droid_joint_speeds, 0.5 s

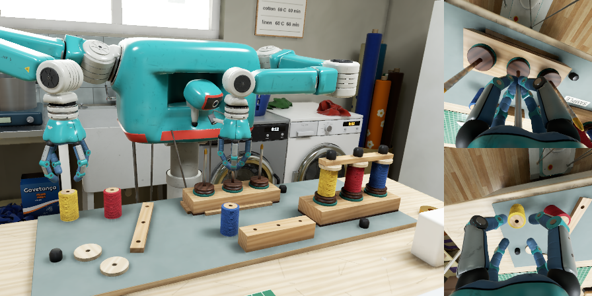R joints 56 97 -62 137 91 -76 19, 300 -368 125, 0 0 -100, 81 58 0, 50, tips 0 -32 123, 32 0 123, 0 32 123, -32 0 123. L joints 85 28 -75 111 -93 88 -105, 334 26 118, 0 0 -100, -91 41 0, 2, tips 0 8 123, 7 0 123, 0 -7 123, -8 0 123. Torso joints 485. Base. Camera 1123 -358 422, -88 39 -28, 39 92 5

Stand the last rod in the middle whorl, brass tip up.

[0.00, 0.00, 0.00, 0.00, 0.00, 0.00, 0.00, 0.60, 0.000, 0.000, 0.000, 0.000, 0.000, 0.000, 0.000, 0.000, 0.000, 0.000, 0.000, 0.000, -0.04, -0.01, -0.04, 0.00, -0.05, -0.03, 0.00, 1.00, 0.000, 0.000, 0.000, 0.000, 0.002, 0.000, 0.000, 0.000, 0.000, 0.001, 0.002, 0.001, 0.000, 0.000, 0.000, 0.000]
